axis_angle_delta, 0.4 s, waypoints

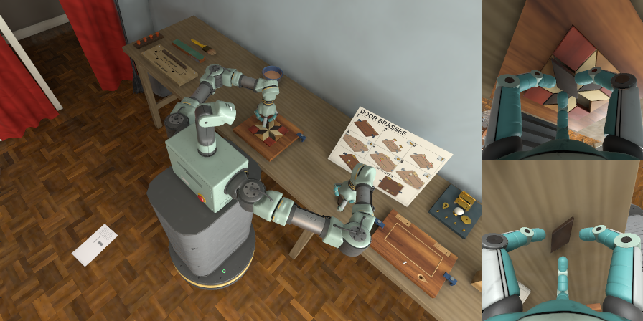R 425 -449 848, 0 1 -100, -71 71 1, 58, tips 0 -37 138, 32 18 138, -31 18 138. L 501 109 863, 0 0 -100, 92 -38 0, 30, tips 0 29 133, 17 -10 132, -17 -10 132. Base. Camera -337 -496 1995, 42 38 -83, 71 -70 4

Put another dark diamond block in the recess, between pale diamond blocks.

right position: 0.0 0.0 0.0; gripper: 5.8; thumb: 0.0 0.0 0.0; index: 0.0 0.0 0.0; middle: 0.0 0.0 0.0
left position: -0.1 0.2 0.0; rotation: 0.20 -0.39 0.90 0.1; gripper: 1.4; thumb: 0.0 -1.0 -0.6; index: -0.2 0.7 -0.3; middle: 0.2 0.6 -0.3
base: 0.0 0.0 0.0
